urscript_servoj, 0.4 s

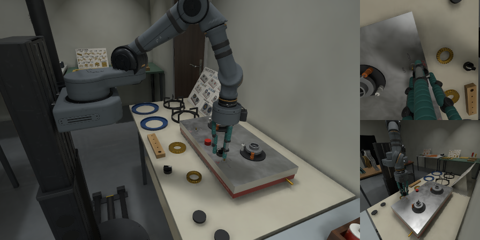R joints -11 48 48 108 -8 28 21, 501 -193 130, 0 -1 -100, -90 -43 1, 36. Torso joints 879. Base. Camera 109 -728 588, 33 83 -45, 93 -37 1
servoj([-0.1909, 0.8443, 0.8310, 1.8924, -0.1422, 0.4842, 0.3654])
rq_move(183)
set_torso([0.879])
set_base([0.000, 0.000, 0.0000])

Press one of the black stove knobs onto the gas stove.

servoj([-0.1822, 0.8071, 0.9005, 1.8168, -0.1265, 0.4857, 0.3891])
rq_move(254)
set_base([0.000, 0.000, -0.0004])
